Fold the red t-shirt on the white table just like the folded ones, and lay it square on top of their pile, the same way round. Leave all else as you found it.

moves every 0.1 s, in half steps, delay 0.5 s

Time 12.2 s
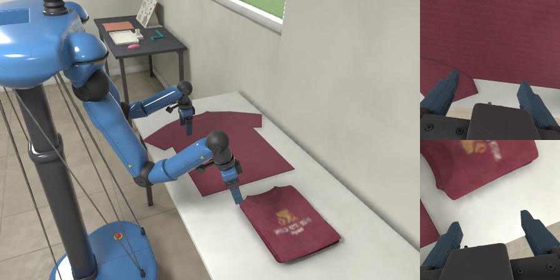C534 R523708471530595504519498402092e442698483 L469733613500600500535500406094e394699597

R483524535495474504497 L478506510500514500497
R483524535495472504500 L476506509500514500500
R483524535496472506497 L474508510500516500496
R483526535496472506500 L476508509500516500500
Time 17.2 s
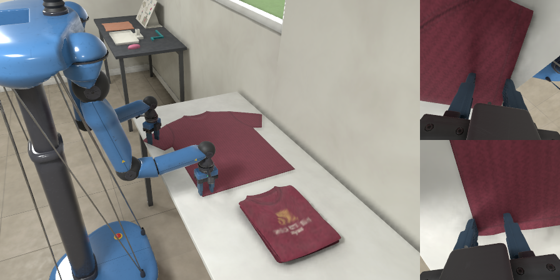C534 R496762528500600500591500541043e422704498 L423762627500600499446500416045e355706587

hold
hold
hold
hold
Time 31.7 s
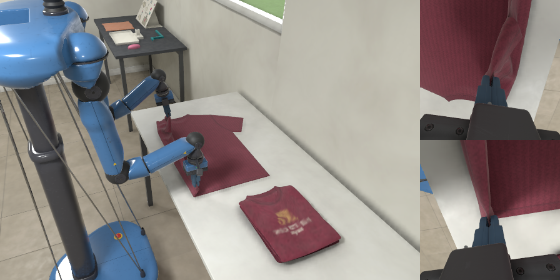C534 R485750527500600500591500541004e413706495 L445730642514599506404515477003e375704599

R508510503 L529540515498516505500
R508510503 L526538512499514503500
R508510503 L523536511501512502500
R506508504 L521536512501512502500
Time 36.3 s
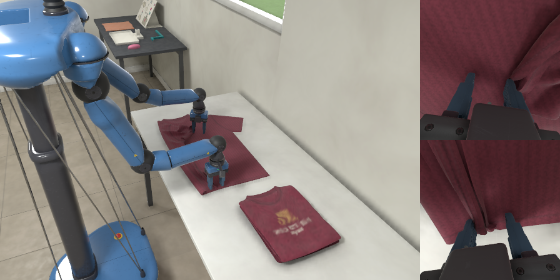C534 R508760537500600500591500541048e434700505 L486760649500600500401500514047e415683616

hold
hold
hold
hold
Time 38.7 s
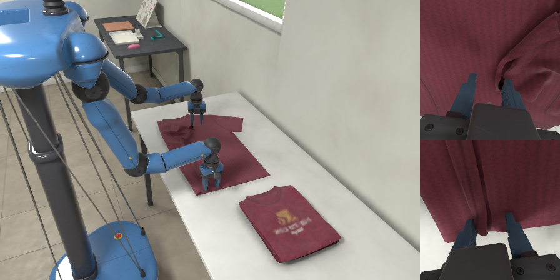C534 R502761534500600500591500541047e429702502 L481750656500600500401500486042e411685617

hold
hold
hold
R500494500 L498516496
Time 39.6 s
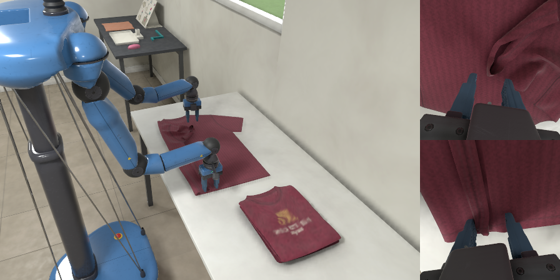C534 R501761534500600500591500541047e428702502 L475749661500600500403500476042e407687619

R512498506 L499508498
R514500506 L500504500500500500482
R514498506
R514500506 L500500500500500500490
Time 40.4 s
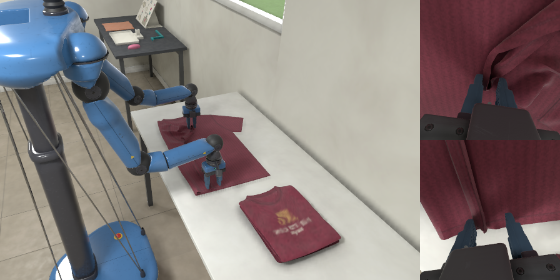C534 R504758535500600500591500541047e431701503 L474759660500600500403500476024e406688618

R514500506
R512500506
R509498505 L500498500
R509496505
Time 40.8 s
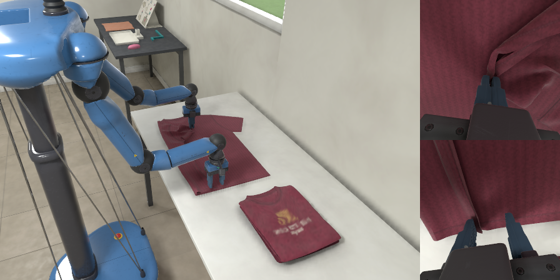C534 R507758537500600500591500541047e434700504 L474759660500600500403500476004e407688619

R506496504
R503496501
R502498499
hold
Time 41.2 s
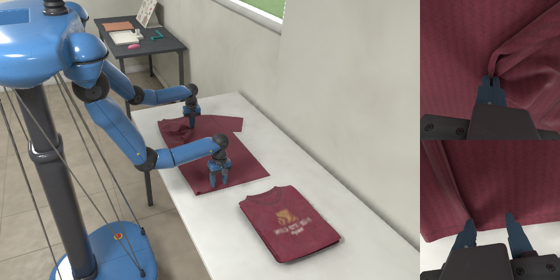C534 R510758538500600500591500541047e437699506 L474759660500600500403500476002e407688619

hold
hold
hold
R504490503 L501494502
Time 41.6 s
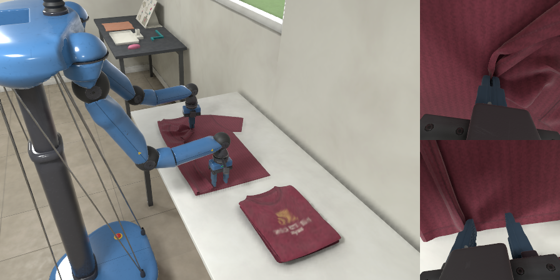C534 R512757539500600500591500541047e438698506 L474759660500600500403500476002e407688619

R507482505500500500497 L504490503
R512476506 L504488505
R513476505 L506488504
R513474505 L509490505
R512472506500500500497 L510494506
R514470506 L511498508
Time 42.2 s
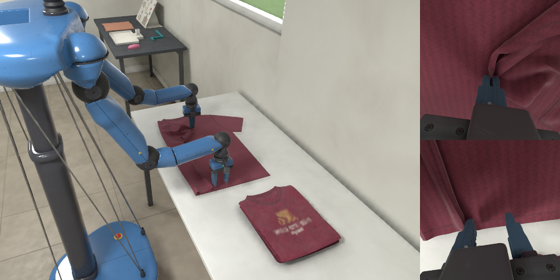C534 R512756539500600500591500541047e439698507 L474758660500600500403500476002e407688619

R514470506 L511500508
R514472506 L513502509
R512474506 L512506507
R512476506 L514506506
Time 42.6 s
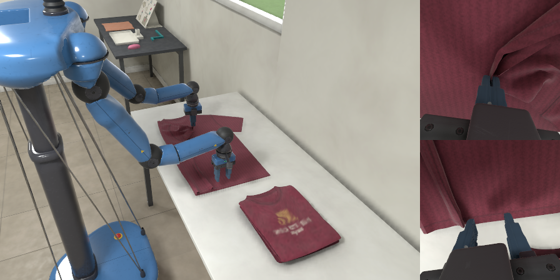C534 R515751540500600500591500541042e442697508 L476756661500600500403500476002e408686620

R509480505500500500497 L512508506
R505488502
hold
L500498500
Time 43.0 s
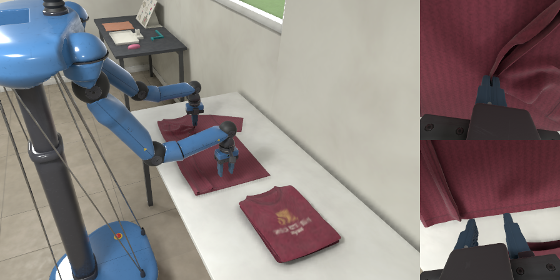C534 R518745542500600500591500541042e445695509 L479756663500600500403500476002e411683622

hold
hold
hold
hold
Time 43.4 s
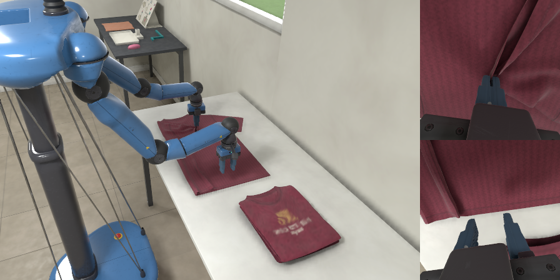C534 R520741542500600500591500541040e447693510 L481758664500600500403500476002e415680624

L500500500
L499500498
L497500495
L495502489
L493502490
L497502493500500500512
L503500496
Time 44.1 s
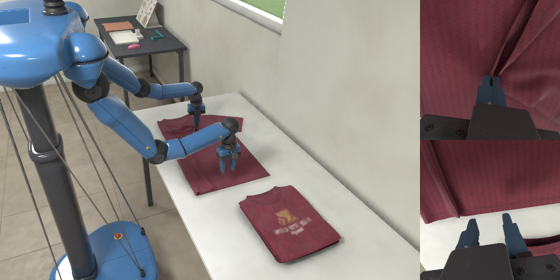C534 R520741542500600500591500541039e447693510 L481758664500600500403500476002e415680624

L509498500500500500524
L513496505
L516494506500500500526
L518490505
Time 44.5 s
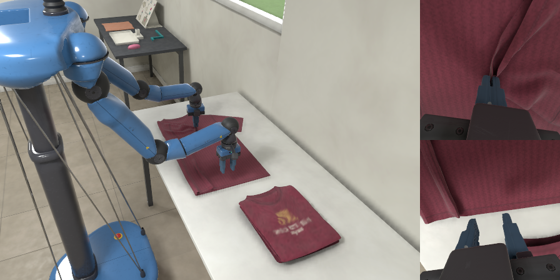C534 R520741542500600500591500541039e447693510 L480758663500600500403500476002e413682622

L520484506
L518476505
L516466501
L513456500
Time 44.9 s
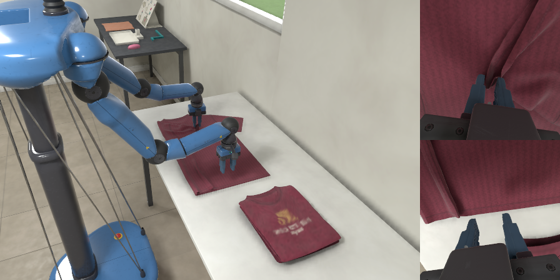C534 R520741542500600500591500541039e447693510 L482758663500600500403500476026e415680623

L509452500
L506452499
L505460497
L505472497
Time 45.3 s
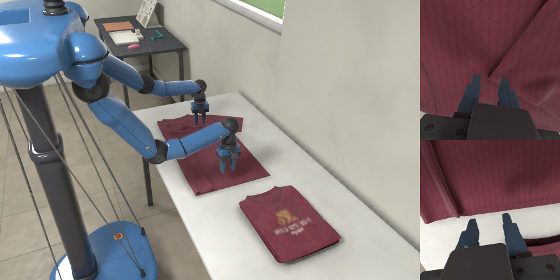C534 R520741542500600500591500541039e447693510 L486754664500600500403500476030e419675625

L502484499
hold
hold
hold
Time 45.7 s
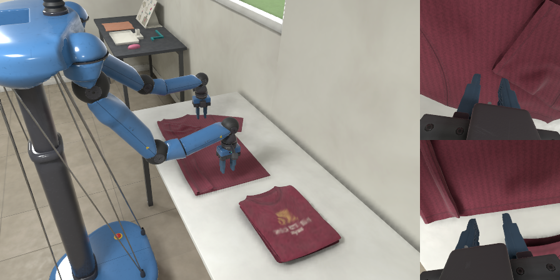C534 R520741542500600500591500541039e447693510 L488744664500600500403500476030e419676624

hold
B501500499
B504500496
B509500492
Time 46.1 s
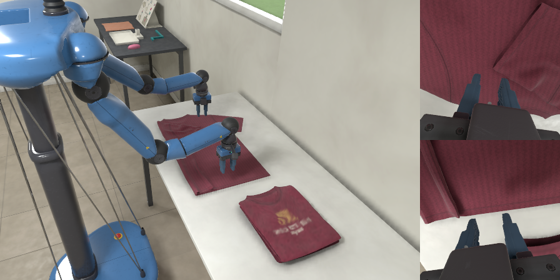C534 R520741542500600500591500541039e447693510 L489741664500600500403500476030e419676624

B513500487
B517499483
B521499479
B525499476
B527499474
B529498472
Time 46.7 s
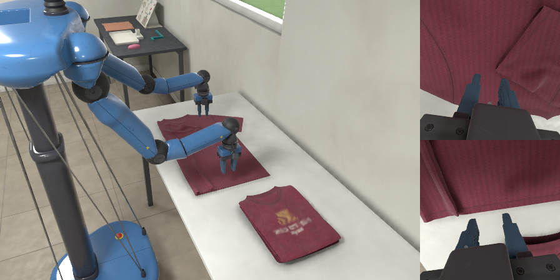C534 R521741541500600500592500540039e449693510 L491740663500600500403500477030e422675624

B530498470
R500500500 B531499469
B531499469
B531498469
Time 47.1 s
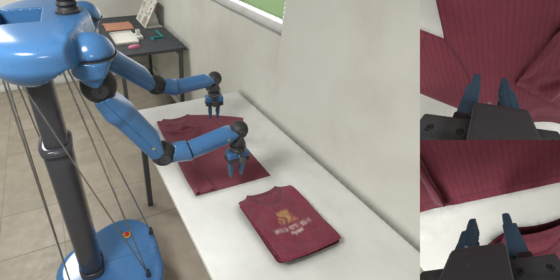C534 R530741535500600500594500535039e455693508 L508741658500600500401500483030e436675623

B529498471
L499498498 B527499473
B525499476
B522499478
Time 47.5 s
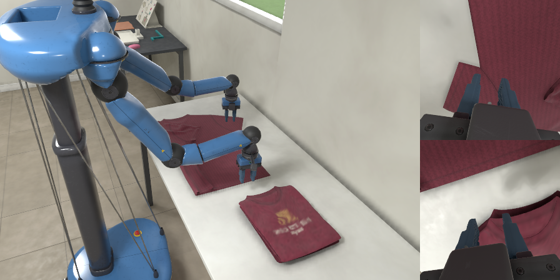C534 R542741524500600500597500526039e465693505 L531741649500600500400500492030e456675621

B518500482
B514500486
B509500491
B505500495
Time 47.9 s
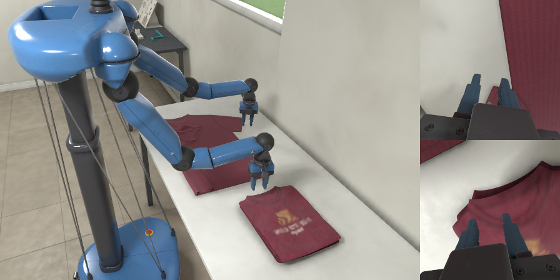C534 R553742513500600500598500517039e474693500 L553741638500600500400500501030e476675617

hold
hold
hold
hold
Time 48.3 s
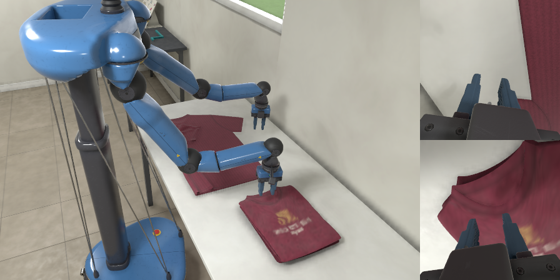C534 R559742505500600500599500512039e480693497 L567741630500600500400500507030e488675614

hold
R502498517500498500500 L493498519500496500500
R504496536500494500500 L483496539500490500500
R506494548500492500500 L476496552500488500500
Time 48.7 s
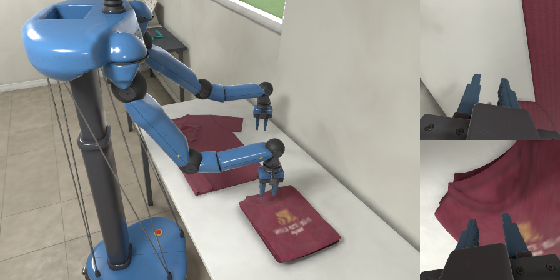C534 R560741504500600500599500511039e481693497 L568741629500600500400500507030e490675613

R504494554500492500500 L475496559500488500500
R505494557500490500500 L473496564500486500500
R506494559500490500497 L474494566500484500500
R508494563500490500500 L470496568500484500500
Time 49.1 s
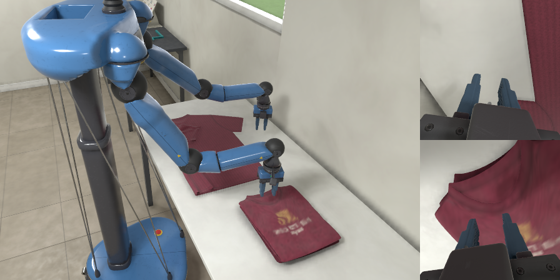C534 R560741506500600500599500511039e481693497 L568741631500600500400500506030e490676614

R509494565500490500500 L469496570500484500500
R507494565502490499500 L469496573500482500500
R506492568502490499500 L469494575500482500500
R506492568500488500500 L469494575501482502500
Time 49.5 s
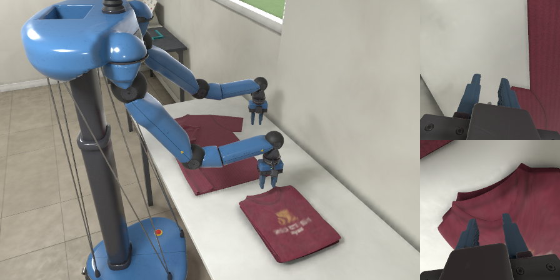C534 R561740517500600500598500518039e483691502 L563740643500600500400500496030e486678619

R508492567500488500500 L470494572501484502500
R509494565500490500500 L471494569500484500500
R507494561500490500497 L473494568500484500503
R505494557502490499497 L473494564500486500500
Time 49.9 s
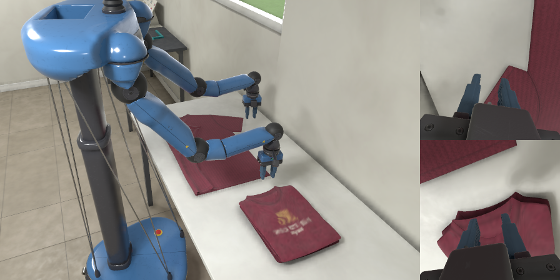C534 R563739531500600500597500525036e487688508 L556739659501600500401501484030e483679626

R504494554502492499500 L475494559502486499500
R505494547500494500500 L478496551502488499500
R504496540500494500500 L481496543500490500500
R502498523 L490496525
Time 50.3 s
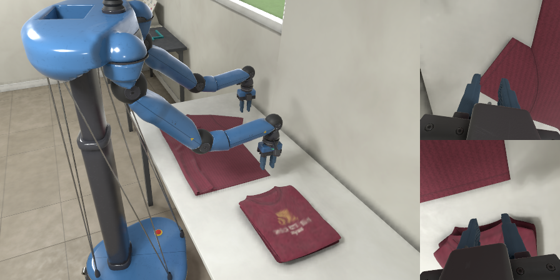C534 R565738546500600499594501534036e491682516 L550738675500600500404500471030e481677634

L497498508
hold
L499498498
hold
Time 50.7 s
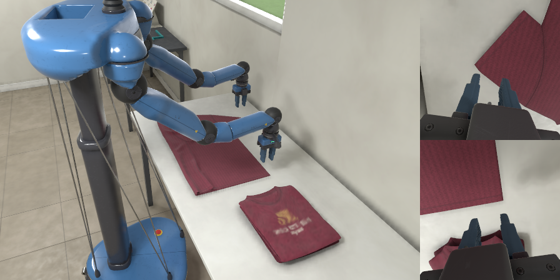C534 R566737558500600499592501539033e495676522 L544737688500600500408500461033e479674641

hold
hold
R500504500 L500504500
R500516500e500518500 L499516498e500518500
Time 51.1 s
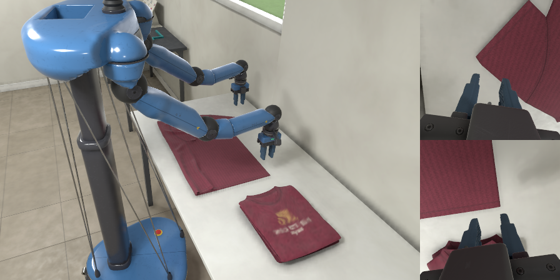C534 R566737561500600500591500541033e495675524 L543737691500600500409500459033e479672643

R500532500e500536500 L499532498e500536500
R500546500e500544500 L500546500e500544500
R500550500e500542500 L501552502e503540501
R500548500e500540500 L500548500e500540500
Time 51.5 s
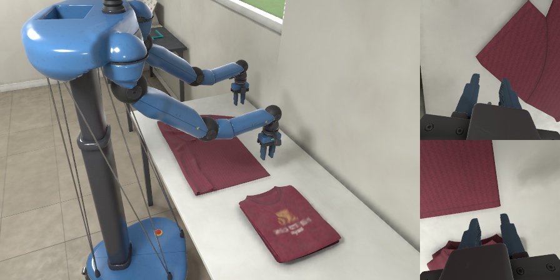C534 R566737561500600500591500541033e495675524 L543736691500600500409500459033e479672643

R500540500e500540500 L500540500e500540500
R500528500e500542500 L500528500e499542498
Re500528500 Le499528498
hold
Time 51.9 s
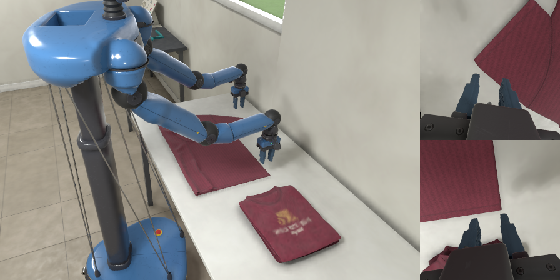C534 R566743561500600500591500541033e495681524 L543743691500600500409500459033e479678643

hold
L497502499
hold
R500504500 L499502498
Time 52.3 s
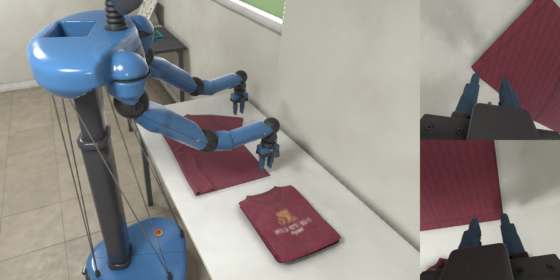C534 R566753561500600500591500541033e496690524 L543753691500600500409500459033e479687643

R499516498 L503514496
R499528498 L505528496
R499530498 L505532497
R499528498 L505528497501498502500
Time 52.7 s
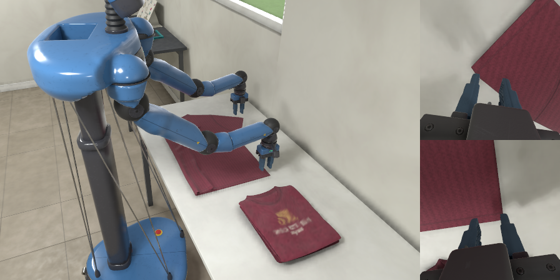C534 R566753561500600500591500541033e495691524 L543753691500600500409500459033e479689643

R499522498 L503520496
R499518498502498499500 L501516497
R500512500 L500514500
R498510501500500500500 L500508500
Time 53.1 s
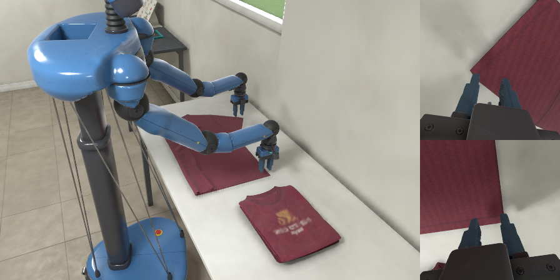C534 R566756561500600500591500541033e496691524 L543756690500600500409500459033e480688643

R498506501 L500506500500500500497
R500506500 L500508500
R500508500
L499508498500500500496
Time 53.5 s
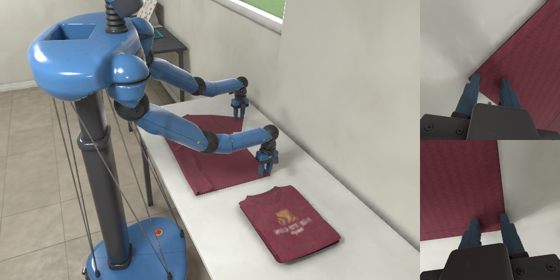C534 R566761560500600500591500541033e496691524 L544761690499600500409499458033e482686643

hold
L499508498500500500503
hold
hold
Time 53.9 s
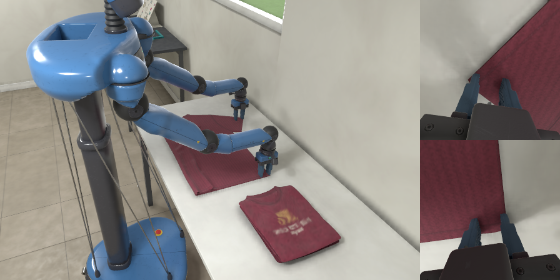C534 R566762560500600500591500541033e496690524 L544762690500600500409500458033e482684644

R500506500500500500496
R498506501
R497508499 L497508499498500501497
hold
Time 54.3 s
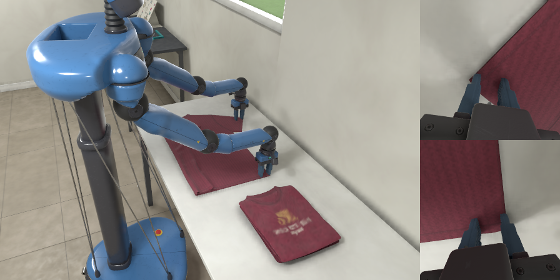C534 R566762560500600500591500541033e496690524 L544762690500600500409501458030e482685643

hold
hold
hold
hold
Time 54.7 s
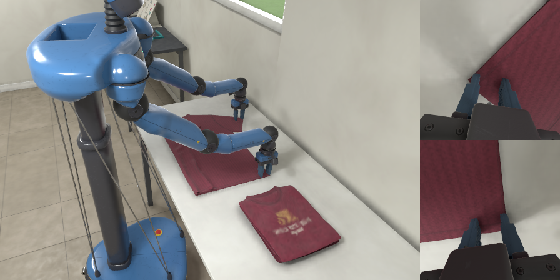C534 R566762560500600500591500541033e496690524 L544762690500600501409501458032e482685643

R500506500500500500496 L499508498501500502496
R497506499
R497508499500500500496 L496508497500502500495
R496508500 L494508496
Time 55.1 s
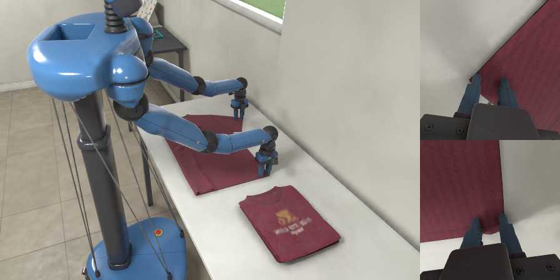C534 R566762560500600500591500541029e496690524 L544762690500600500409500458030e482685644

R495508498500500500494 L494508496498500501495
R495508498 L494508496
R495508498501500502495 L495508498499500503495
R494508496 L494508496
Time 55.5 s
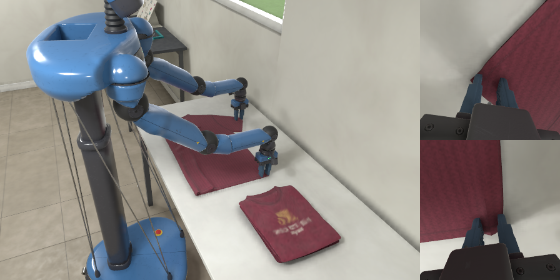C534 R566762560500600500591500541022e496691524 L544762690500600501409500458021e482685643

R495508498500500500497 L494508496500500500496
R494508496 L492508497
R492508497500500500495 L492508497499500503495
L494508496499500503500
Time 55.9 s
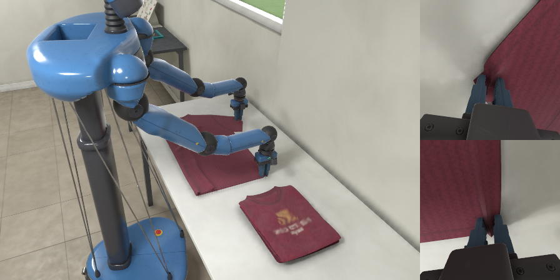C534 R565762560500600500591500541011e495692524 L543762689500600500409500459012e481687643

R495508498 L495508498
hold
L496508497
hold
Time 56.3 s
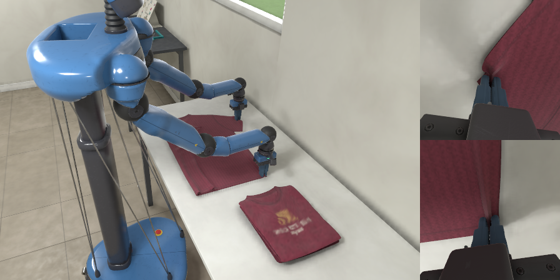C534 R564762559501600500591499542004e494693523 L542762689501600500409501459003e479689642

hold
R495504498 L496498497500500500500
R495498498 L496488497
R497494499 L495478498501500497500
R497490499 L495470498
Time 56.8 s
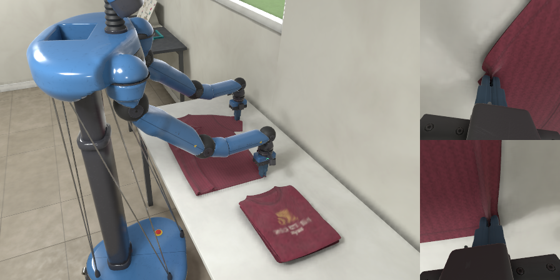C534 R564762559501600500591499542004e493694522 L542762689500600500409500459003e479690641

R496486497 L491468495503500496500
R495484498 L489466496502500495500
R495484498 L488464494502500495500
R495482498 L487458495502500495500
